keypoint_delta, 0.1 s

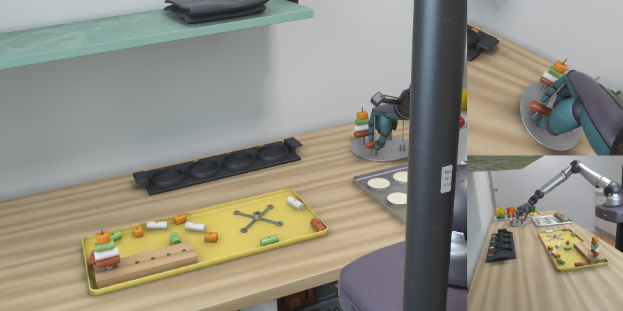R 315 630 1408, -24 96 15, -19 -20 96, 13, tips 15 28 124, 16 67 126, 6 44 71, -10 41 64, -21 39 58. Base. Camera 1498, -4 41 91, 100 9 0

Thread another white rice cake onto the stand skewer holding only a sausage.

R500500500499499504501501496t500500500i500499500m500500502r500500501l500500501 B500500500
